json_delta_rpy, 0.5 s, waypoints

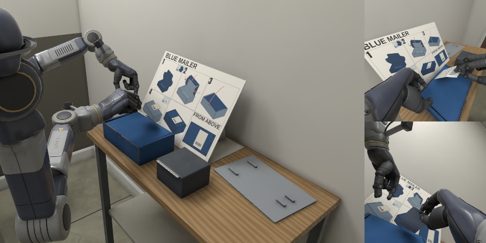R 490 40 961, 85 2 -53, 53 -7 85, 0, tips 15 39 124, 24 51 125, 6 51 125, -10 43 56, -22 42 51. L 534 163 949, -25 -43 -87, -86 51 -1, 15, tips 15 -25 124, 15 -68 125, 6 -44 75, -10 -40 66, -21 -39 59. Base. Camera -6 -762 1402, 58 67 -46, 76 -64 4

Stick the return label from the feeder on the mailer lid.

{"right": {"position": {"x": -6.3, "y": -0.7, "z": -27.3}, "rotation": {"roll": -4.6, "pitch": -0.2, "yaw": 3.8}, "thumb": {"thumb_x": 0.8, "thumb_y": 9.0, "thumb_z": -3.1}, "index": {"index_x": -2.0, "index_y": -5.1, "index_z": -2.0}, "middle": {"middle_x": 0.0, "middle_y": -3.1, "middle_z": -1.2}, "ring": {"ring_x": -0.1, "ring_y": 0.3, "ring_z": -0.2}, "little": {"little_x": 0.1, "little_y": 0.0, "little_z": -0.8}}, "left": {"position": {"x": 0.0, "y": -0.1, "z": 0.0}, "thumb": {"thumb_x": -0.3, "thumb_y": -0.1, "thumb_z": -0.2}, "index": {"index_x": -0.3, "index_y": -0.4, "index_z": 0.0}, "middle": {"middle_x": -0.2, "middle_y": -0.3, "middle_z": -0.5}, "ring": {"ring_x": -0.3, "ring_y": -0.1, "ring_z": -0.5}, "little": {"little_x": -0.2, "little_y": 0.0, "little_z": 0.2}}, "base": {"forward": -0.2, "left": -0.1, "turn_left": 0.0}}
